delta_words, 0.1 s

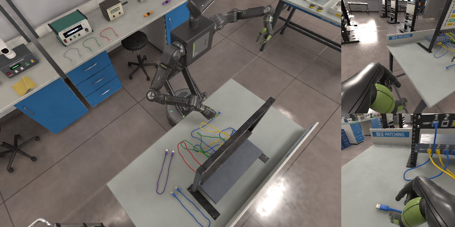R 258 1254 716, 47 78 41, 65 1 -76, 15, tips 15 26 125, 15 68 125, 7 44 74, -10 40 66, -22 39 59. L 625 1038 1207, -54 77 -34, -54 -1 84, 14, tips 15 -26 124, 15 -67 126, 7 -44 74, -10 -40 66, -21 -39 60. Base. Camera 1322, -5 87 49, 100 6 0

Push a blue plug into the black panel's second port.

R right 1 down 21 away 5 ccw 1 open 1t500500500i500500500m500500500r500500500l500500500 L right 0 close 1t500500500i500500500m500500500r500500500l500500500 B500500500
